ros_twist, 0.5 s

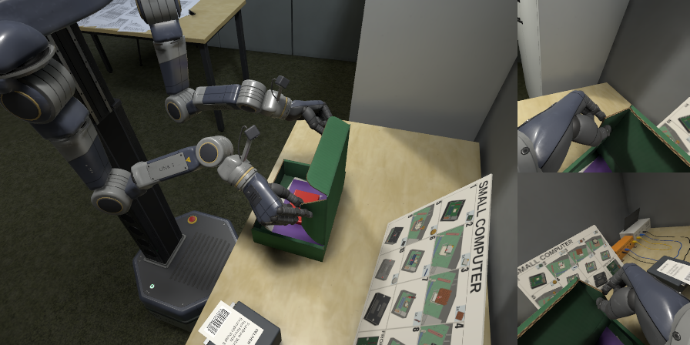R 582 -134 200, 76 35 -55, 43 -90 1, 0, tips 15 38 123, 17 56 127, 6 45 63, -10 43 56, -22 42 51. L 583 133 199, 76 -35 -55, -43 -91 0, 0, tips 14 -39 123, 16 -57 127, 6 -45 62, -10 -43 56, -22 -42 51. Base. Camera 688 -553 786, -30 62 -73, 93 35 -9

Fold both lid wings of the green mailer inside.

right_twist: {linear: {x: -0.027, y: -0.080, z: 0.002}, angular: {x: -0.07, y: 0.12, z: 0.35}}
right_gripper: {position: 0.014}
right_thumb: {thumb_x: 0.000, thumb_y: -0.024, thumb_z: 0.002}
right_index: {index_x: -0.004, index_y: 0.022, index_z: -0.003}
right_middle: {middle_x: 0.000, middle_y: -0.004, middle_z: 0.016}
right_ring: {ring_x: 0.001, ring_y: -0.003, ring_z: 0.011}
right_little: {little_x: 0.002, little_y: -0.006, little_z: 0.013}
left_twist: {linear: {x: -0.028, y: 0.081, z: 0.002}, angular: {x: 0.07, y: 0.12, z: -0.34}}
left_gripper: {position: 0.016}
left_thumb: {thumb_x: 0.001, thumb_y: 0.025, thumb_z: 0.002}
left_index: {index_x: -0.001, index_y: -0.028, index_z: -0.005}
left_middle: {middle_x: 0.000, middle_y: 0.004, middle_z: 0.017}
left_ring: {ring_x: 0.001, ring_y: 0.007, ring_z: 0.013}
left_little: {little_x: 0.000, little_y: 0.004, little_z: 0.009}
cmd_vel: {linear: {x: 0.000, y: 0.000}, angular: {z: 0.000}}
